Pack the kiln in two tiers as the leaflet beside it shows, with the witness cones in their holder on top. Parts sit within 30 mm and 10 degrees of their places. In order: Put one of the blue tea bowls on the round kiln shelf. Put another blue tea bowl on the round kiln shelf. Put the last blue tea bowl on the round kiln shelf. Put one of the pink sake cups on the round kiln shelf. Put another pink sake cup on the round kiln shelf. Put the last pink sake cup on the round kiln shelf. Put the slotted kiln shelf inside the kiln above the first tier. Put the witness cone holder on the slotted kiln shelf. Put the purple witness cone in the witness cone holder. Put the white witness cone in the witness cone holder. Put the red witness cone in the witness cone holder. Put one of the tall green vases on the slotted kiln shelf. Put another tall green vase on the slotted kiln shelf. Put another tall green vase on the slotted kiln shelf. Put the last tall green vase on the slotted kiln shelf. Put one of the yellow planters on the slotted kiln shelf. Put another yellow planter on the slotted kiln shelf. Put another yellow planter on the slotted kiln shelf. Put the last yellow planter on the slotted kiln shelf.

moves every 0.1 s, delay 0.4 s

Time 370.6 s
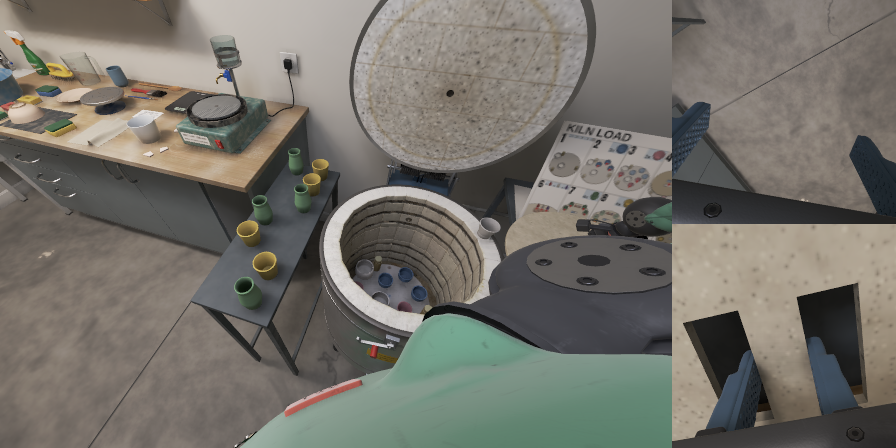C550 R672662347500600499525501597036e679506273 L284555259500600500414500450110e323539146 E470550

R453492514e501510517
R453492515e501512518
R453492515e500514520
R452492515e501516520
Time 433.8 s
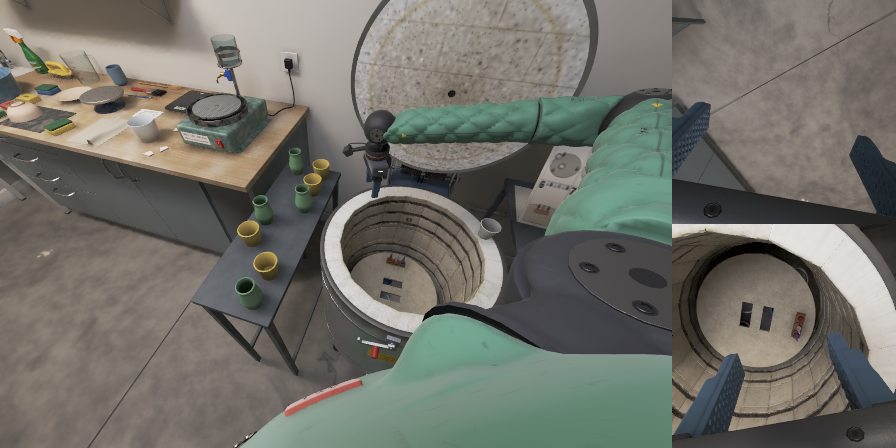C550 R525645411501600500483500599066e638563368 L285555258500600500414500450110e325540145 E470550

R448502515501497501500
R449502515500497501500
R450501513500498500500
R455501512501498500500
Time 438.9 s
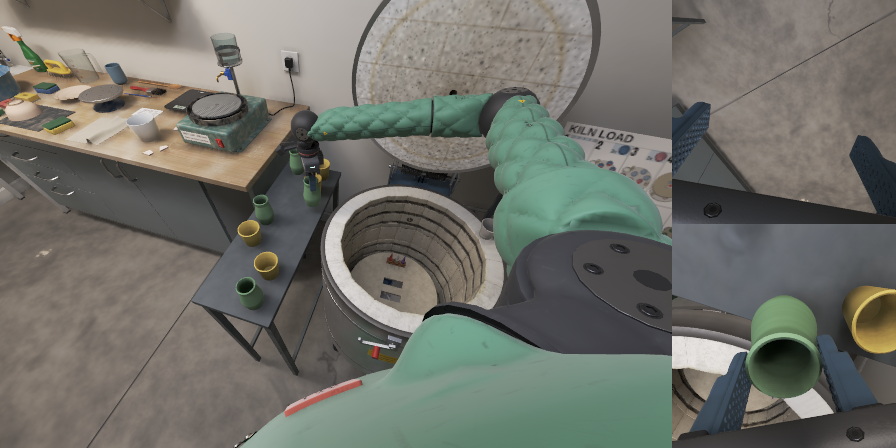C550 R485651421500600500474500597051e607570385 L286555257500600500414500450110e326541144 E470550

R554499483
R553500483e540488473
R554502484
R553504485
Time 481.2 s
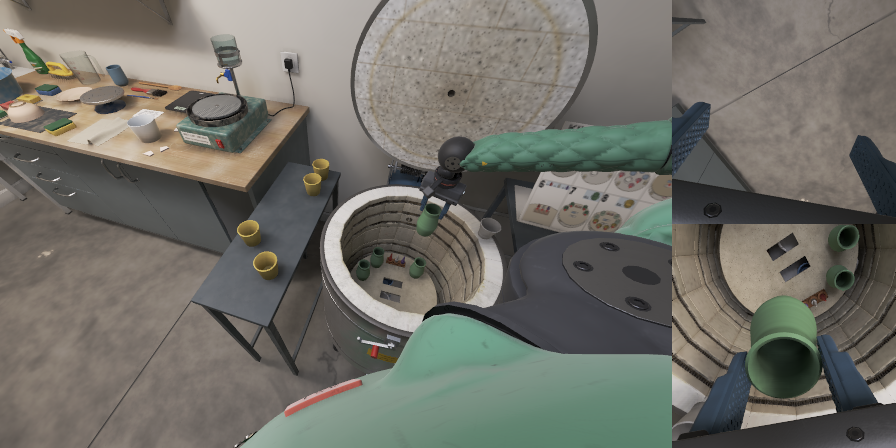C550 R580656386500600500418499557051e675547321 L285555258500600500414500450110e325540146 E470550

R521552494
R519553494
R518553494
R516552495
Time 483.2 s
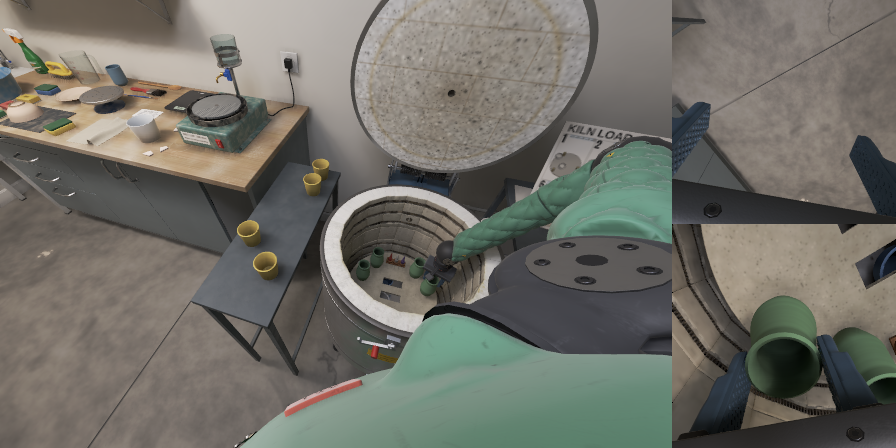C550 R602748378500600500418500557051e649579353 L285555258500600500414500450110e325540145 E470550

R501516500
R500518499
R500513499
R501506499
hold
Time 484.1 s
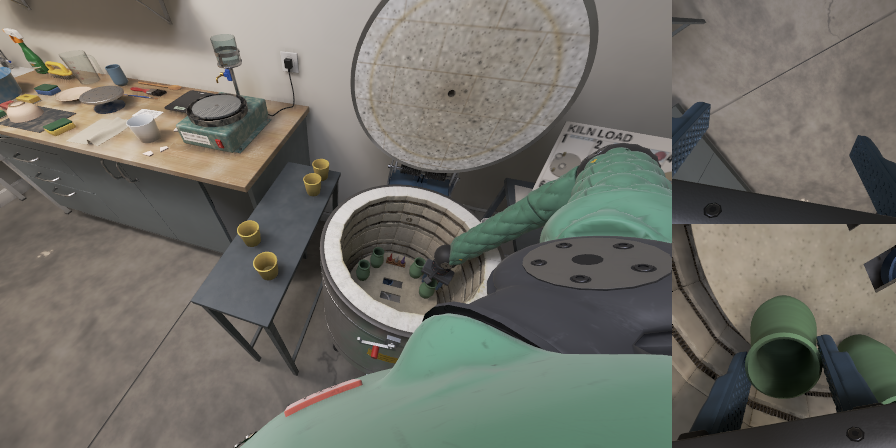C550 R602755379500600500418500557051e646584355 L285555258500600500414500450110e325540145 E470550

hold
hold
R501496500
R501483500
R501467500e513477494
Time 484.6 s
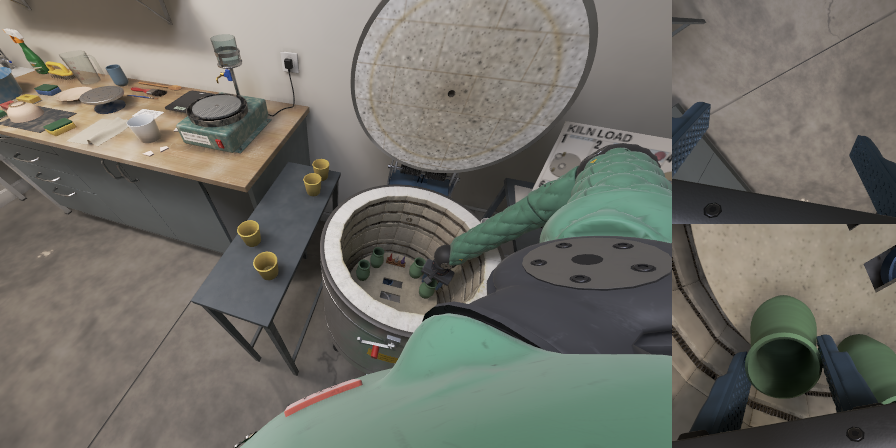C550 R602755379500600500418500557064e646584355 L285555258500600500414500450110e325540145 E470550

R500453499
R500446499
R499443499500499500500
R497442500499497500500
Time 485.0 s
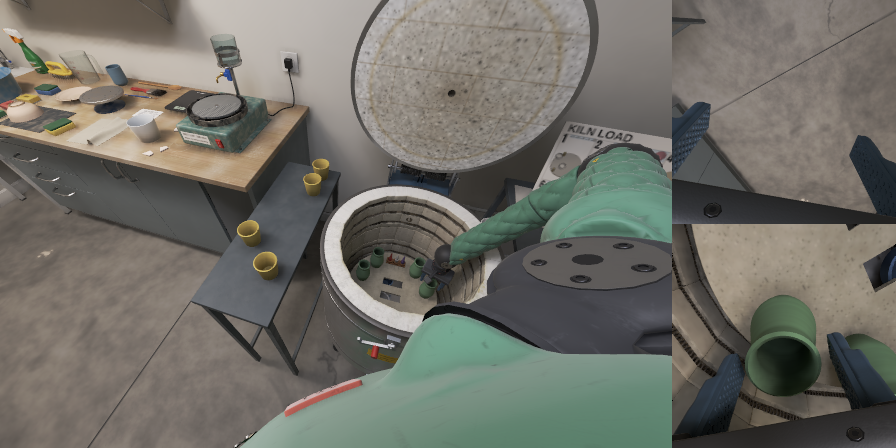C550 R602751379500600500418500557066e649579353 L285555258500600500414500450110e325540145 E470550

R494441501499496500500
R493443501500495500500
R489443502500495501500
R486444503500495501500
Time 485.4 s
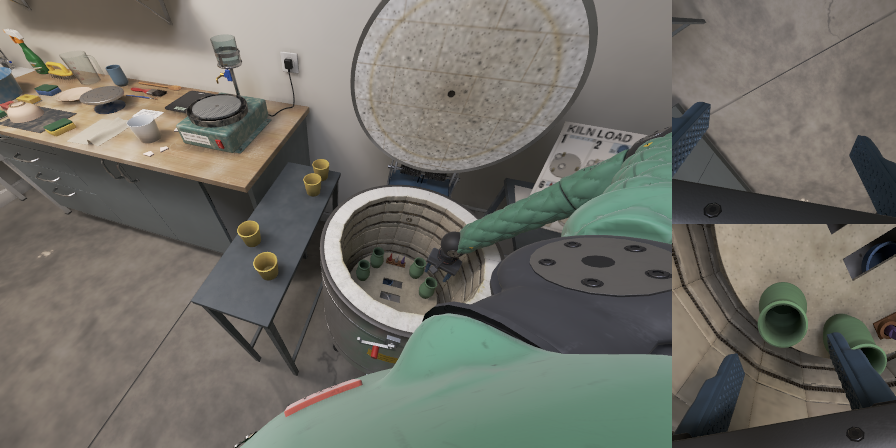C550 R602729379500600501417500556066e660565344 L285555258500600500414500450110e325540145 E470550

R483444503500495500500
R481445503499494500500e510488482
R479445504499494500500e509491485
R478447505500494500500e506494489
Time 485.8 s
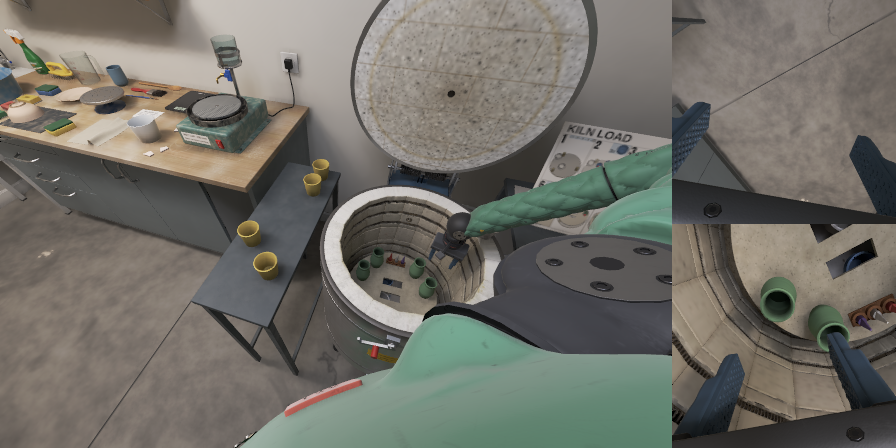C550 R598706380500600500414499550066e668554333 L285555258500600500414500450110e325540145 E470550

R474449508500494500500e502497497
R470453511500493500500e498502505
R464457517500493500500
R462464519499493500500
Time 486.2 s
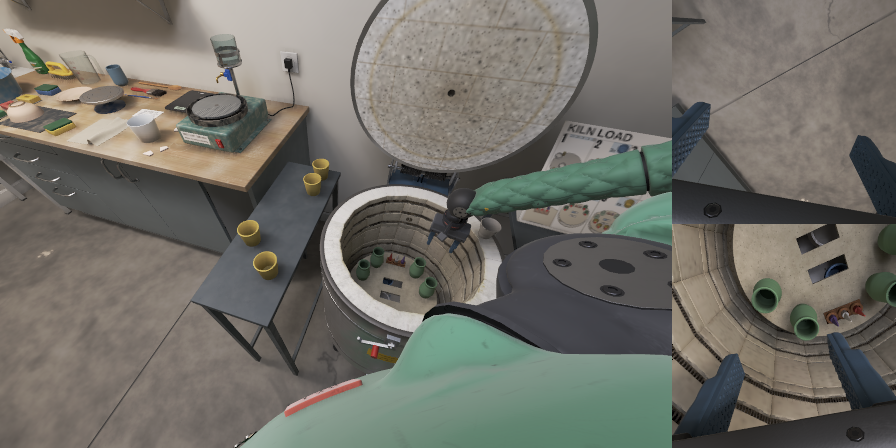C550 R590682381500600500410500543066e673548325 L284555258500600500414500450110e325540146 E470550

R457470523499493500500
R455475525500493500500
R454481527500493500500
R454486528500493500500
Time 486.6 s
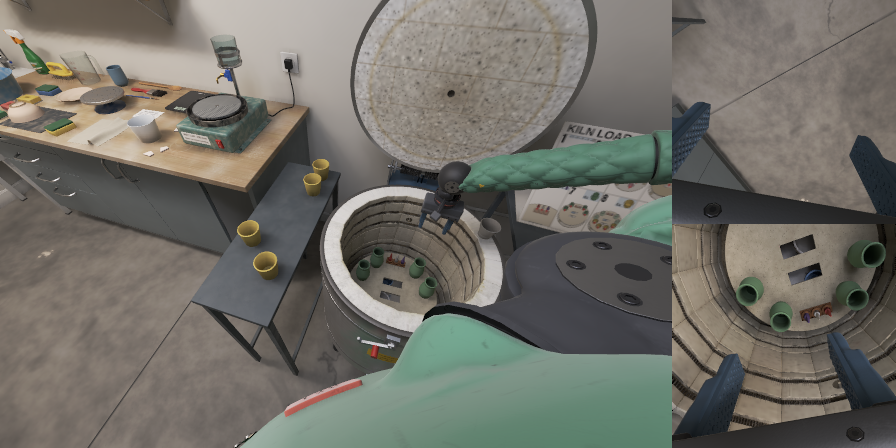C550 R577664387500600501406500534066e671550329 L284555258500600500414500450110e325540146 E470550

R453490529500493501500
R452493530501493501500e460513546
R453497530501493500500e458511545
R452499531501494500500e455512544
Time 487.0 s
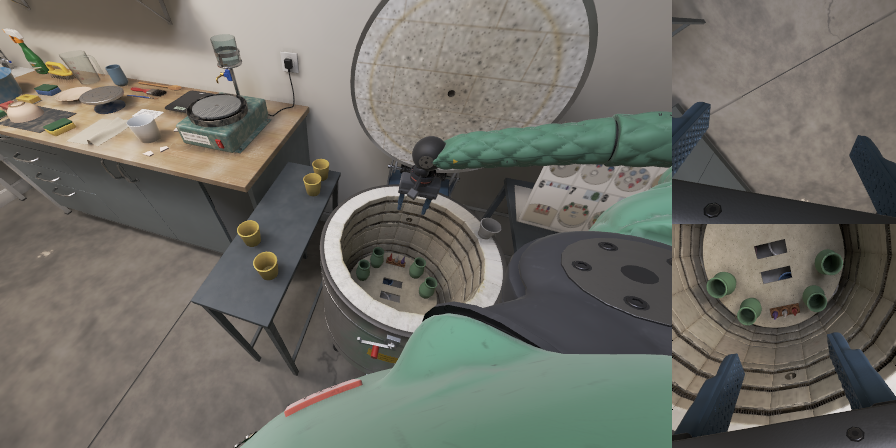C550 R558654398500600500403500524066e661556344 L285555258500600500414500450110e325540145 E470550

R452500531500494500500e453513542
R453500531500493500500e453510539
R452501532500493501500
R454501531501494501500
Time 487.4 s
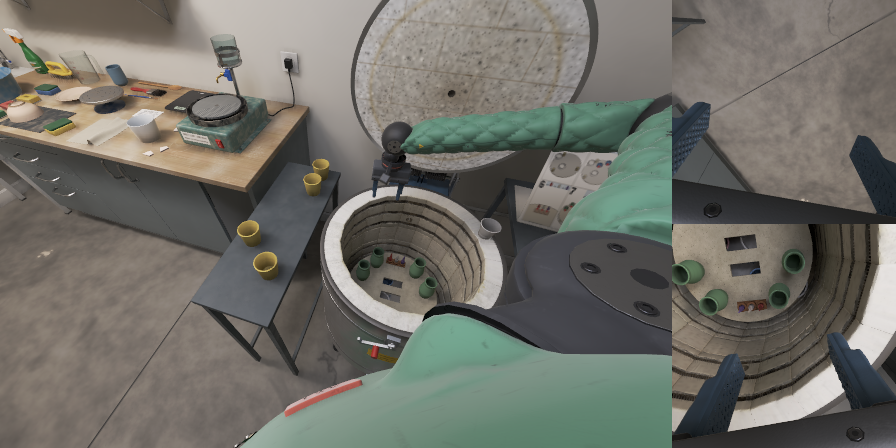C550 R538653410500600500401500514066e645560361 L285555258500600500414500450110e325540145 E470550

R454501530501495500500
R454500530501495500500
R454501531501495500500
R454501531500495501500e445508525
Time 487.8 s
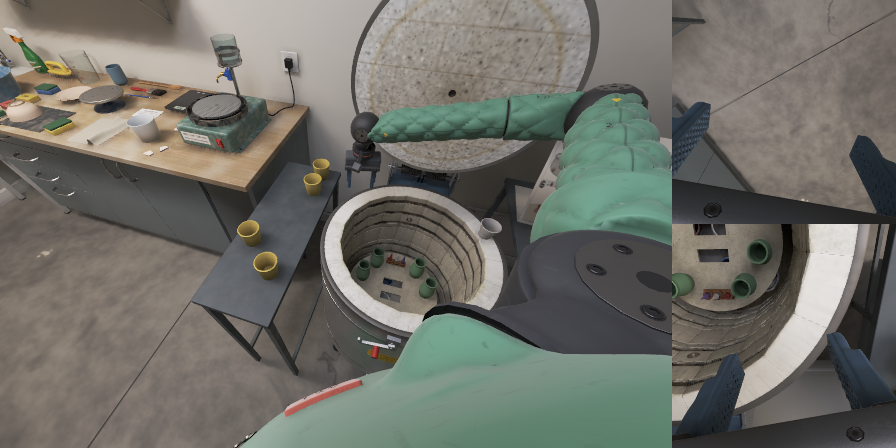C550 R517653424500600499400500505066e627564375 L285555258500600500414500450110e326540144 E470550

R457501529500495501500e447504522
R459501528501496500500e447507519
R466501523501497500500e453507515
R473500518
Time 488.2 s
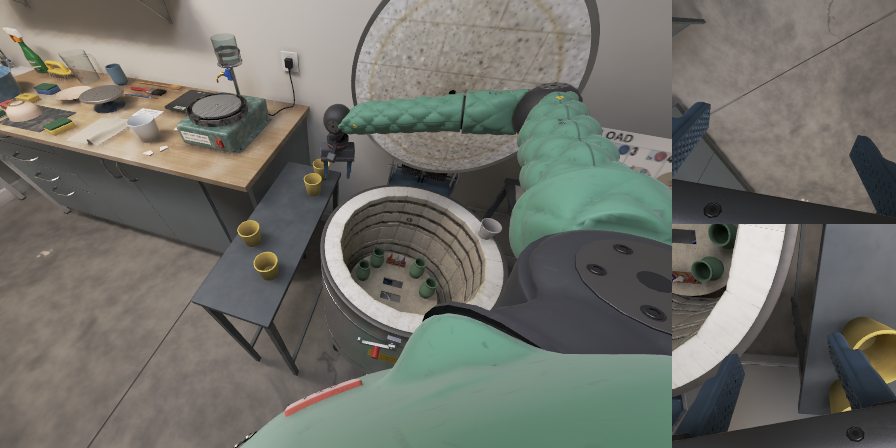C550 R497654436500600500400500498066e607568386 L285555257500600500414500450110e326540144 E470550

R485499511501499501500
hold
hold
hold
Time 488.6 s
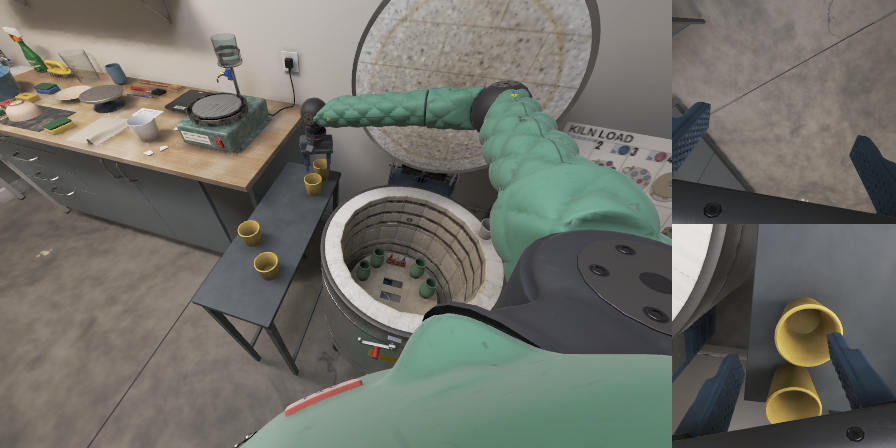C550 R481655447500600499400500492066e590569391 L285555257500600500414500450110e326541144 E470550

R501499499500500500528
hold
R501499500
hold
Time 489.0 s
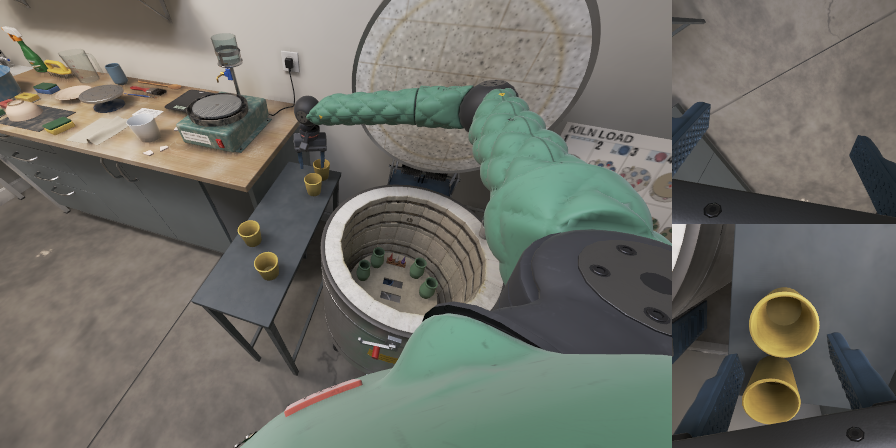C550 R479655449500600500400500491066e589569392 L286555257500600500414500450110e326541144 E470550

hold
hold
R501501499
R501514499
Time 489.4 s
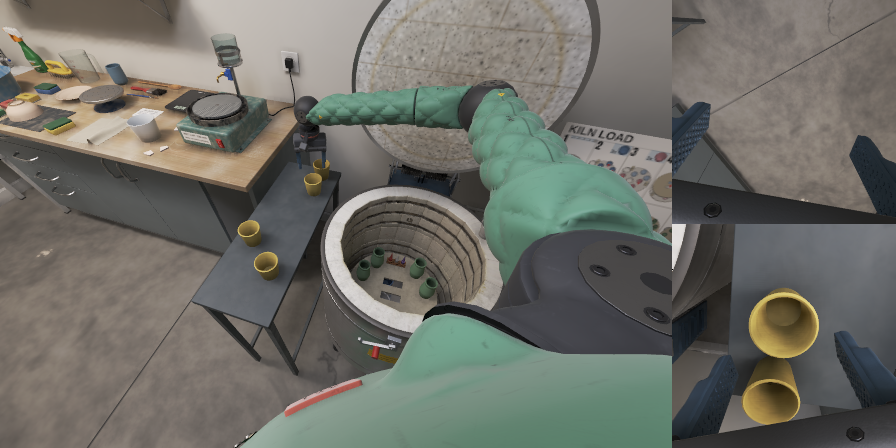C550 R478655449500600500400500491094e589569392 L285555257500600500414500450110e326541144 E470550

R501528500
R501536500
R501535500
R502529500
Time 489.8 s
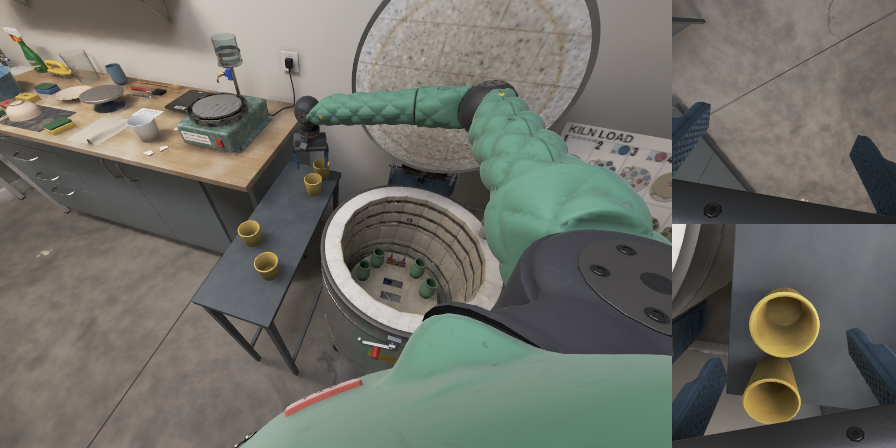C550 R478656449500600500400500491094e588570392 L286555257500600500414500450110e326541144 E470550

R502521500
R501511499
hold
hold
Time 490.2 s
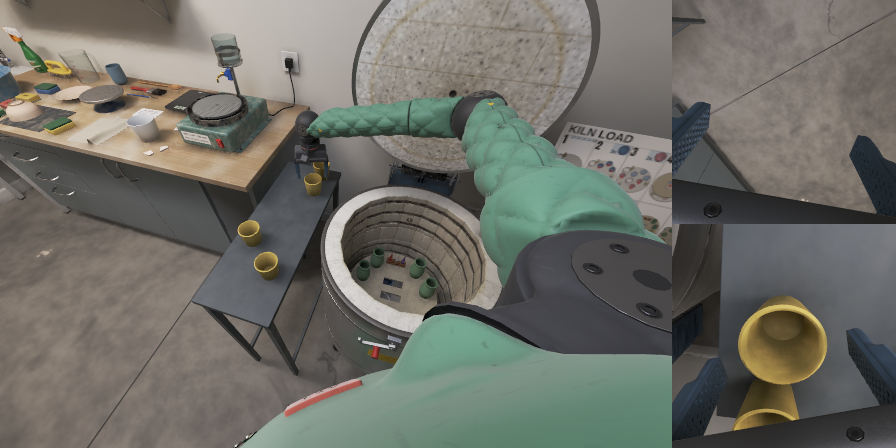C550 R478670449500600500400500492094e585577391 L286555257500600500414500450110e326541144 E470550

hold
R501499500500500500494
hold
hold
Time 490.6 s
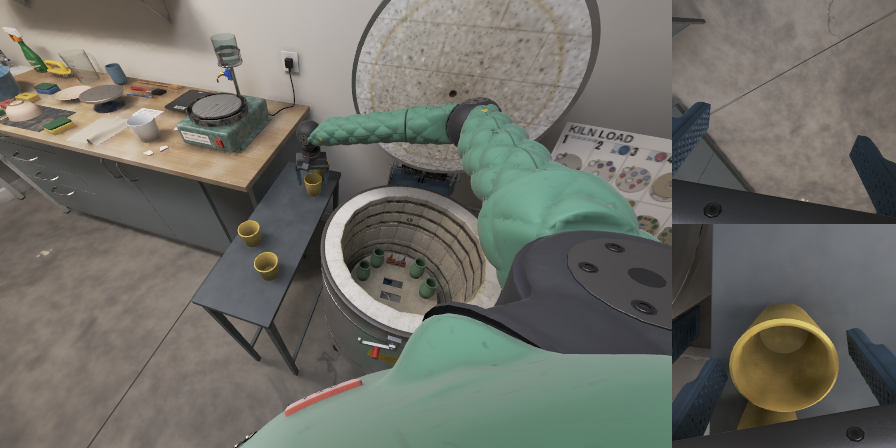C550 R478675449500600500400500491094e584578391 L286555257500600500414500450110e326541144 E470550

hold
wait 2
R502499499500500500494
hold
R501499500500500500494
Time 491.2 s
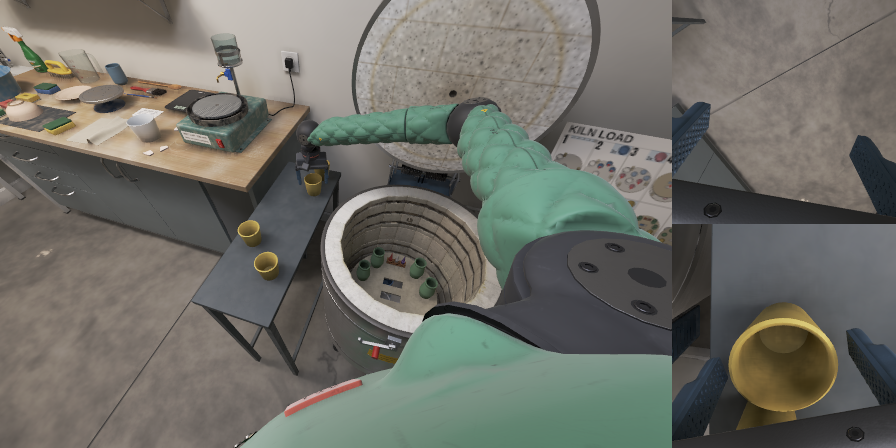C550 R478675449500600500400500491094e584578391 L286555257500600500414500450110e326541144 E470550

hold
R501498499500500500494
hold
R501499499500500500494
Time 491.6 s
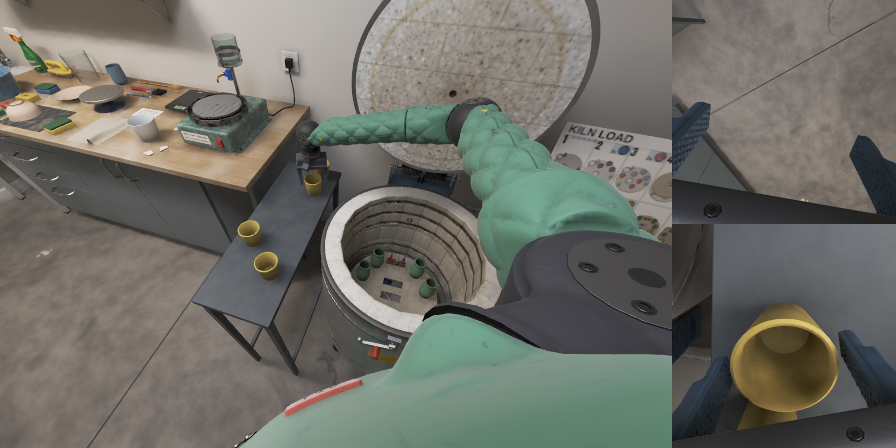C550 R478675449500600500400500491077e584578391 L286555257500600500414500450110e326541144 E470550

R501499500
R502497499500500500494
R504485497
R509471493
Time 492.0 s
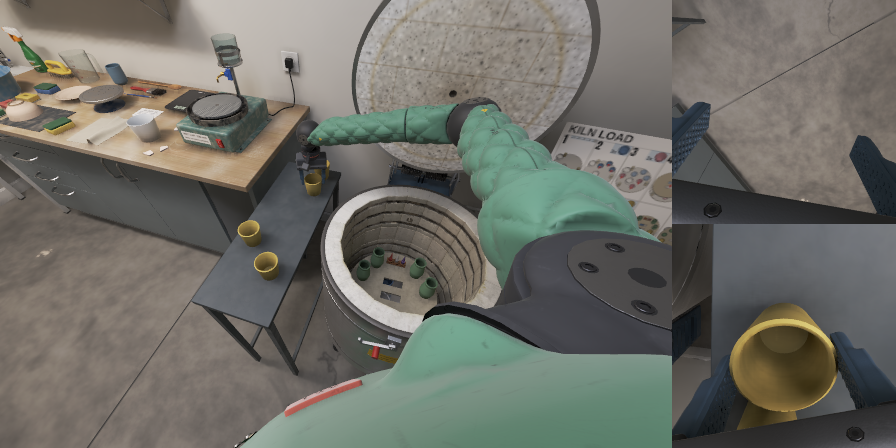C550 R478675449500600500400500491070e584578391 L286555257500600500414500450110e326541144 E470550

R519465483
R531470472
R539478464
R542487461e541490486
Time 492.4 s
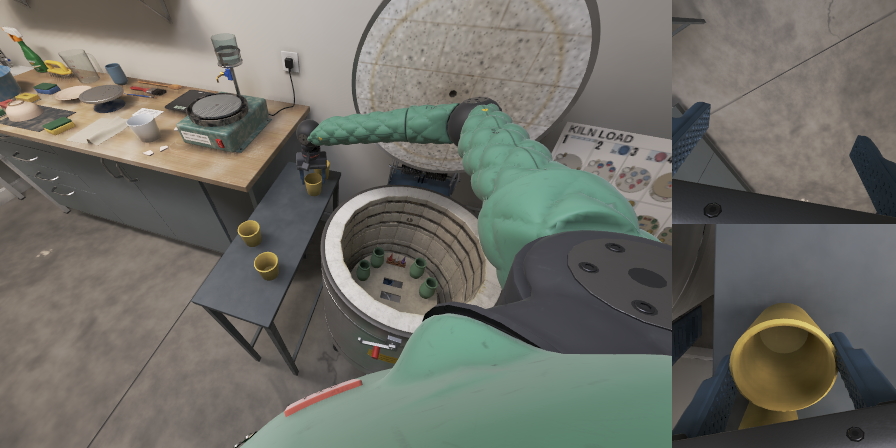C550 R479671448500600500400500491070e588576391 L286555257500600500414500450110e326541144 E470550

R543495461e540492484
R543498461e539495482
R542499461e539495480
R542500460e539495478
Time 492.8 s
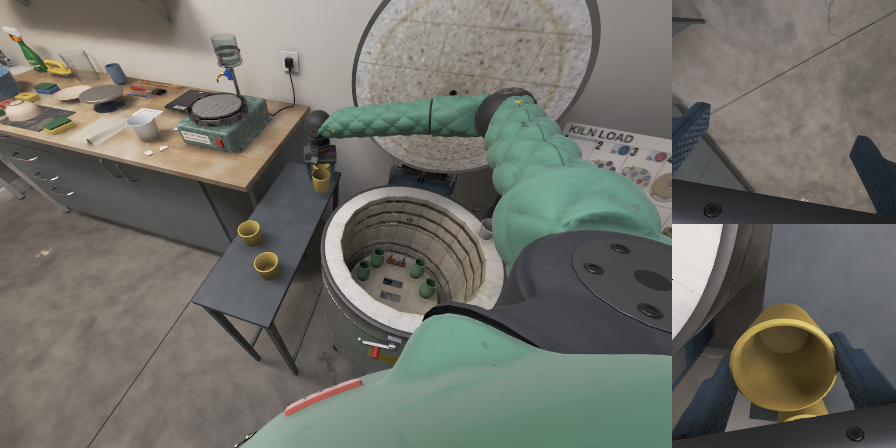C550 R492660437500600501400500491070e606570386 L286555257500600500414500450110e326541144 E470550

R543500459e539495476
R544500459e537494475
R543501459e536493474
R541504460e533494474
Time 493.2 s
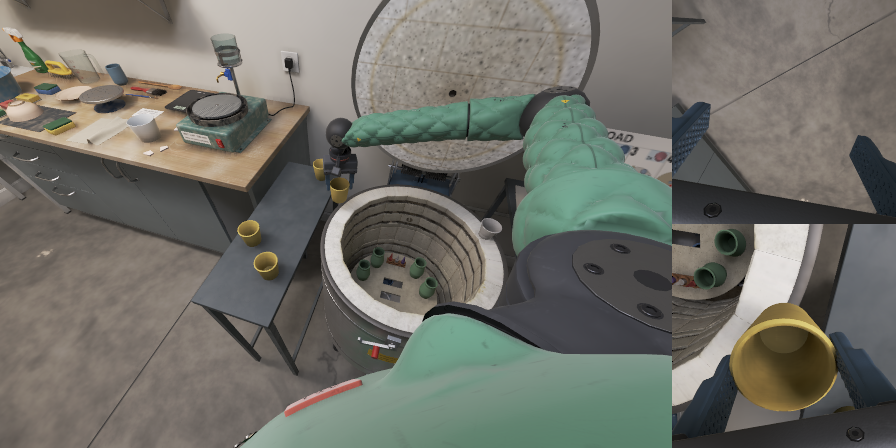C550 R508660421500600501400500491070e624567376 L285555257500600500414500450110e326541144 E470550

R539510460e531495474
R536516460
R530525461
R523533463
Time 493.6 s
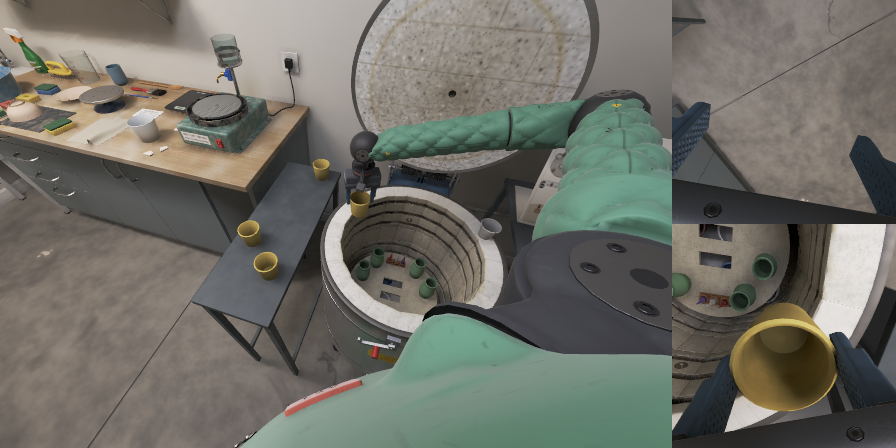C550 R526660404500600500400500491070e641563364 L285555258500600500414500450110e325541144 E470550

R512542470
R502548478
R493553484
R488552489e473525521
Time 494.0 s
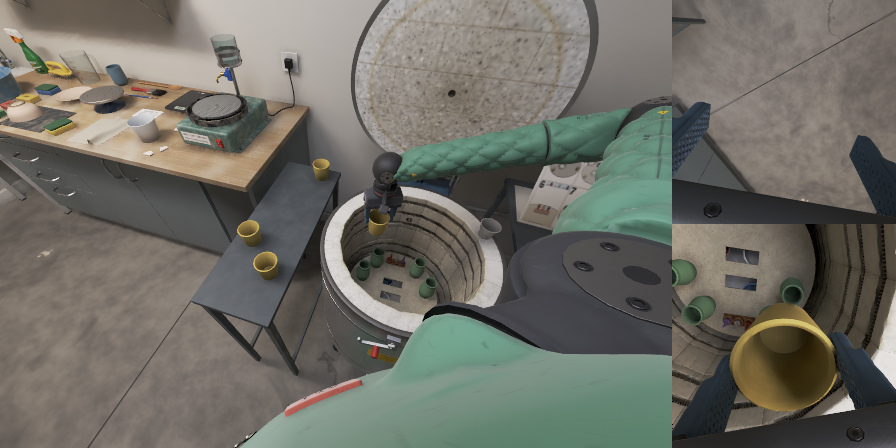C550 R539669388500600500400500492070e651563355 L285555258500600500414500450110e325540145 E470550

R485553491e469526523
R486552493
R488553494
R490554494
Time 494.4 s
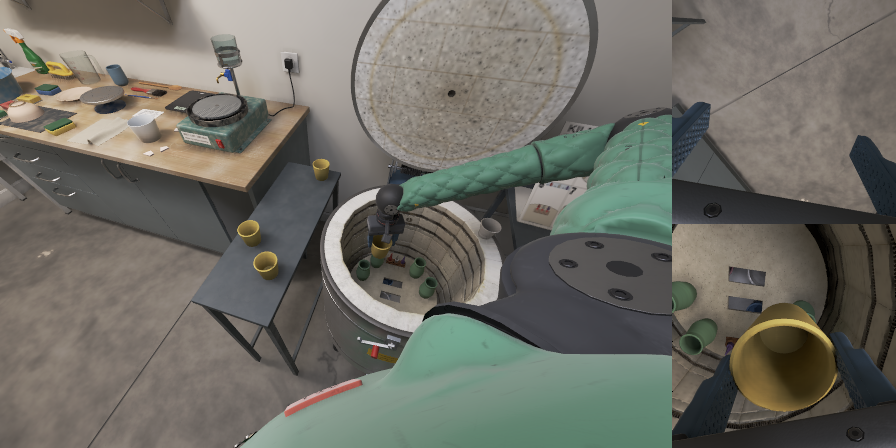C550 R539690379500600500400500491070e644572361 L285555258500600500414500450110e325540145 E470550

R492555495
R494555497
R496555498e471532508
R498555499e471531506
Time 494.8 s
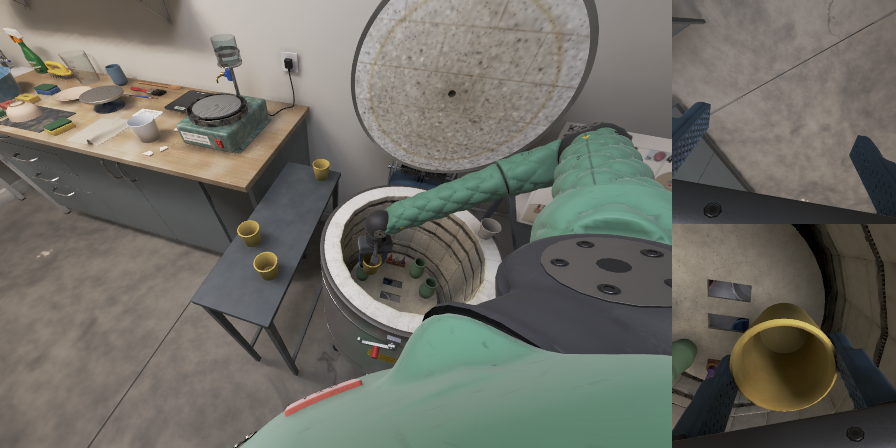C550 R533713376500600500400500491070e633584367 L285555258500600500414500450110e325540145 E470550

R500549500e474528504
R501543499
R501536499
R501528499
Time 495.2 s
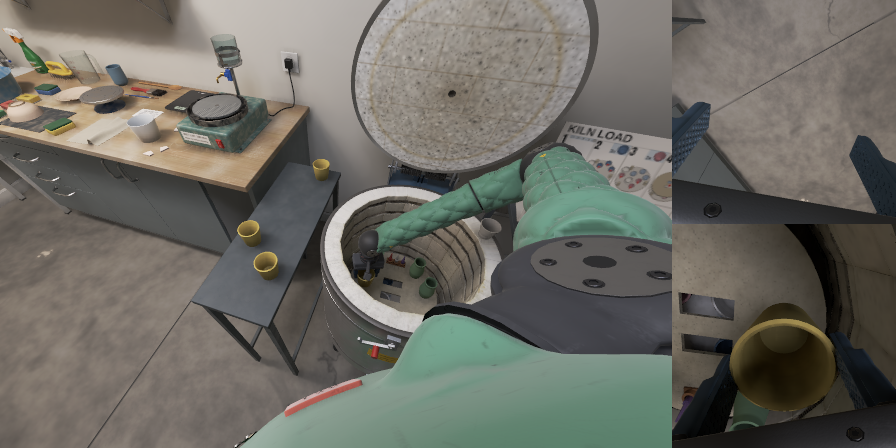C550 R531737375500600500400500491070e621597370 L285555258500600500414500450110e325540145 E470550

R501515500
hold
R501499500
hold
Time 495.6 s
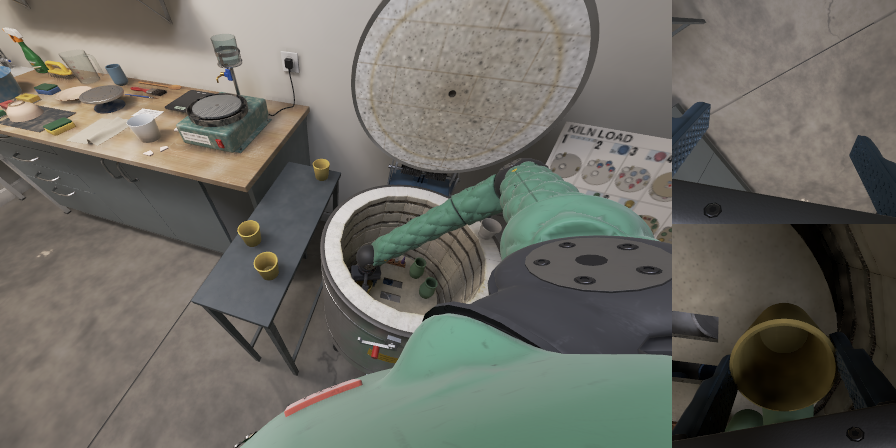C550 R531755375500600500400500491070e614607369 L285555258500600500414500450110e326540144 E470550

R500500500
R500508500
R500517499
R500518499
R500514499
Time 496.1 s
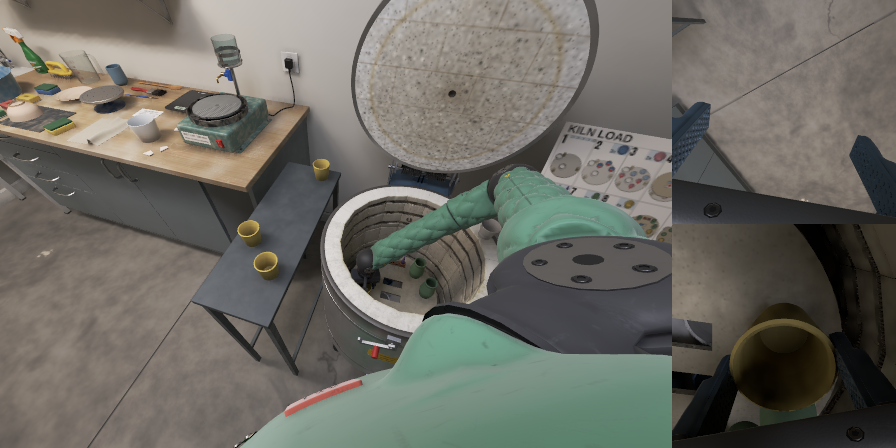C550 R531758375500600500400500491070e614608369 L285555258500600500414500450110e326540145 E470550

R500507499
hold
hold
hold
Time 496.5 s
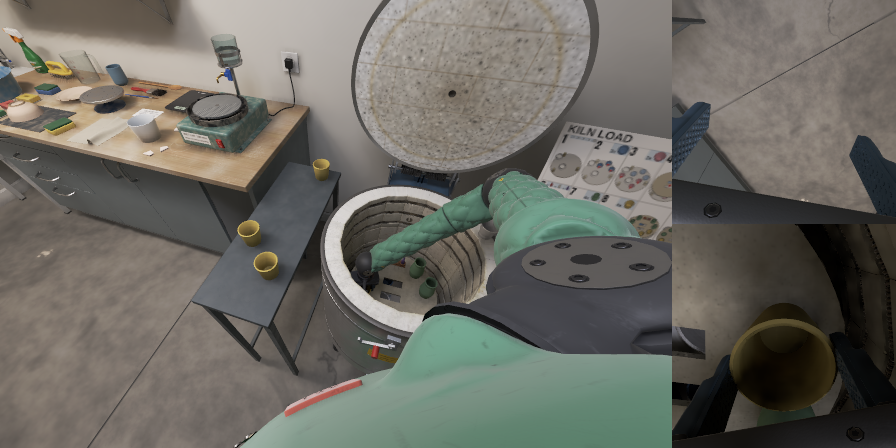C550 R530764375500600500400500491070e610612368 L285555258500600500414500450110e326540145 E470550

R501501500500499500517
hold
hold
hold
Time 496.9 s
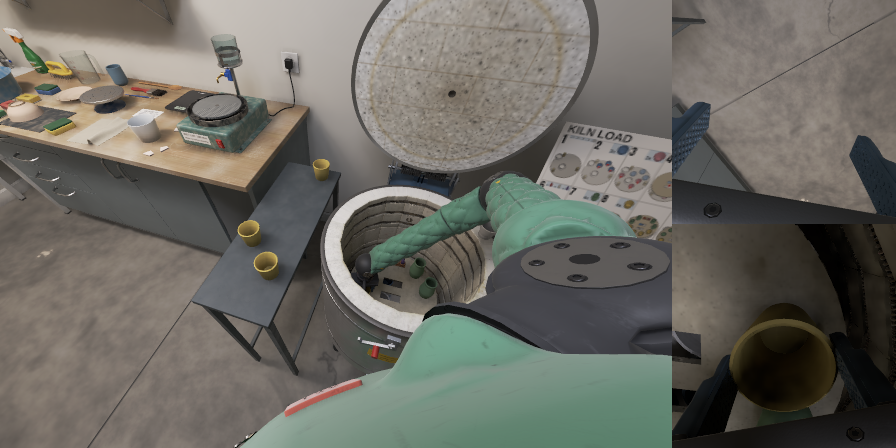C550 R530765375500600500400500491070e610613369 L285555258500600500414500450110e326540145 E470550

R501496499
R501484499
R501469500
R501456500
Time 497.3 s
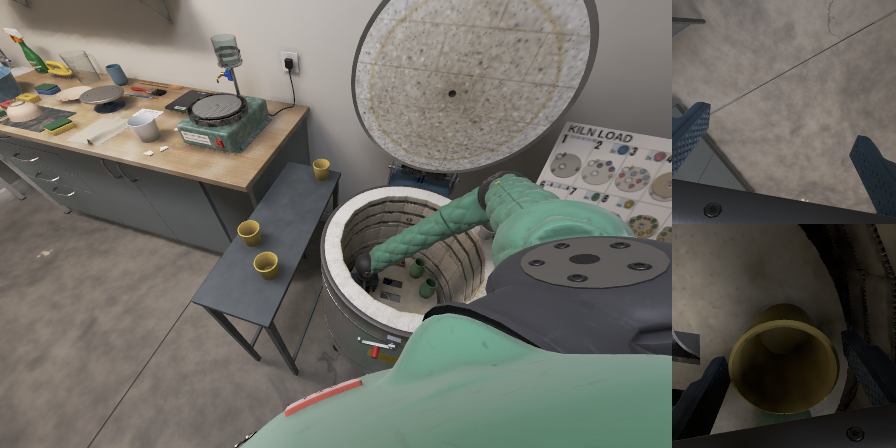C550 R530766375500600500400500491087e610613368 L285555258500600500414500450110e326540145 E470550

R501449500500501501500e519471504
R501446500500502501500e520469503
R502444501501503500500e521469501
R504443501501505500500
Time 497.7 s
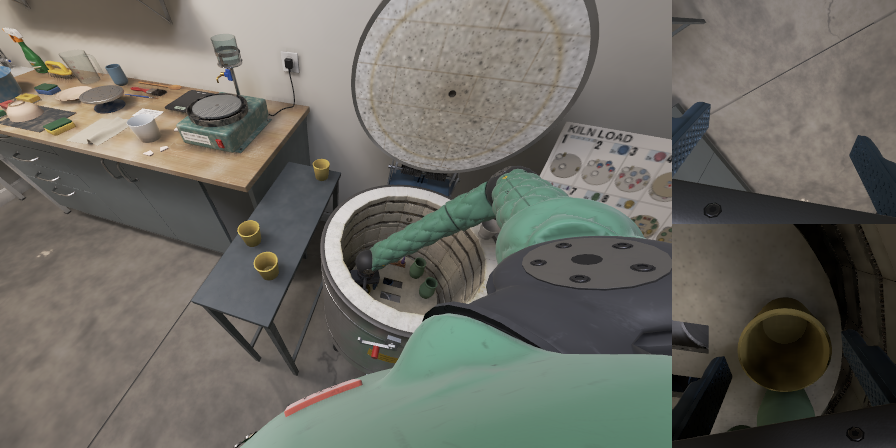C550 R531754375500600500400500491087e616606369 L285555258500600500414500450110e326540145 E470550

R506444502501506500500
R508445503500506500500
R510444504501506500500
R511445505501507500500
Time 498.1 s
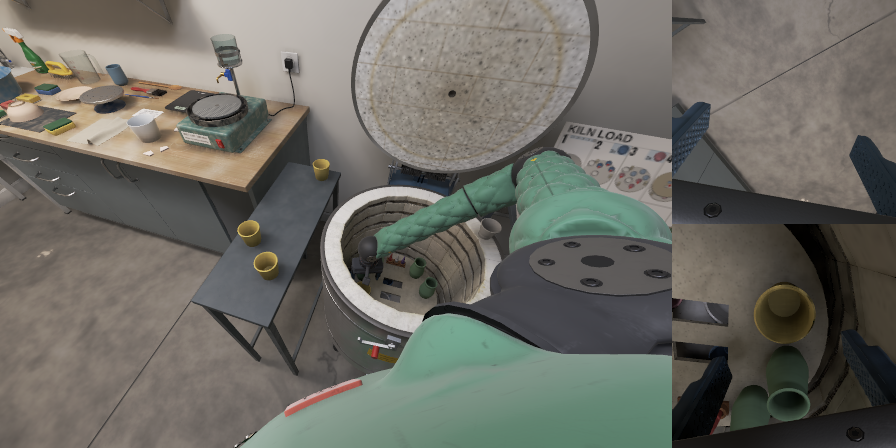C550 R531731375500600502400500495087e626593369 L285555258500600500414500450110e326540145 E470550

R513446505501508500500
R514446506501508500500
R515446506501508500500e521472487
R514446508501508499500
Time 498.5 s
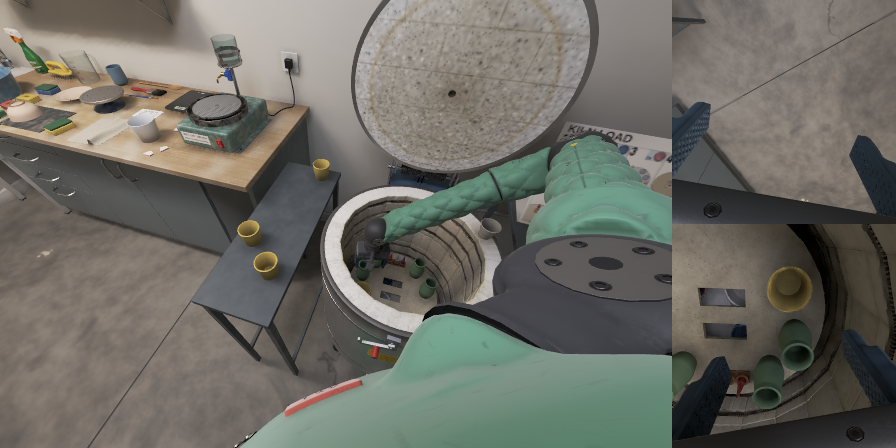C550 R534709377500600503400500504087e637581364 L285555258500600500414500450110e325540145 E470550

R513447510501508499500
R509448515502508500500
R505449521502509500500
R498455528501509499500
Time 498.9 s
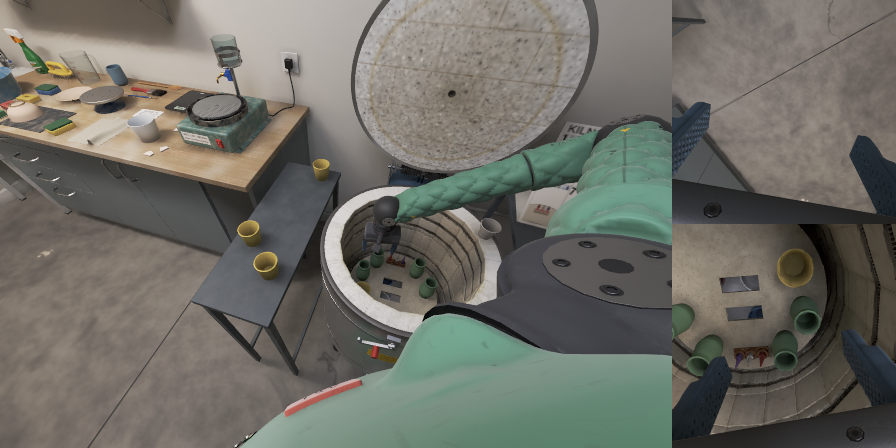C550 R540686380501600505401500516087e648569358 L285555258500600500414500450110e325540145 E470550

R491459535501509499500
R484467541502508500500
R479475545502508500500e477502524
R476482546502509499500e469504530
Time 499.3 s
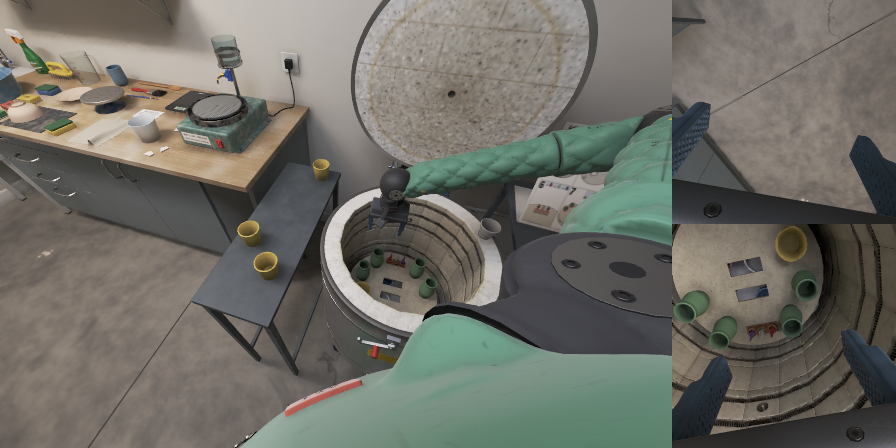C550 R541666389502600507404500528087e653562353 L285555258500600500414500450110e325540145 E470550

R473487546502509499500e465505532
R472493545502509499500
R471496546502508499500
R470499545502508499500
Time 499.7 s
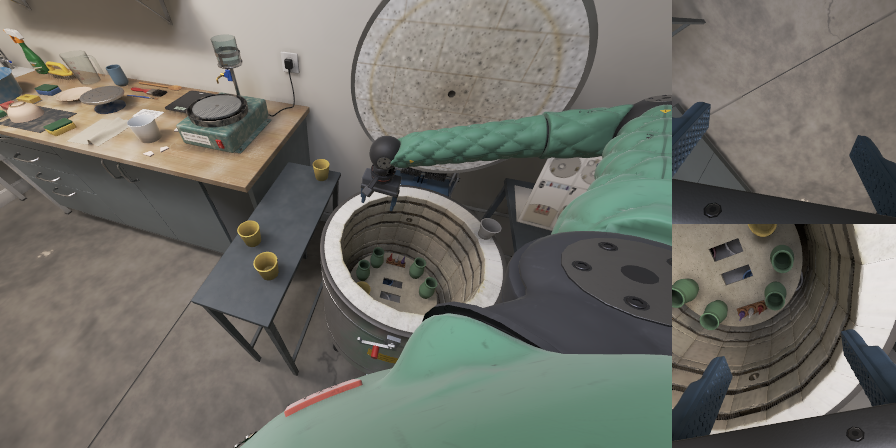C550 R533654407504600509408500540087e645562361 L285555258500600500414500450110e325540145 E470550

R470500545502508500500
R470501544502508500500
R470501545502508499500e452509527
R470501545502507499500e450507526
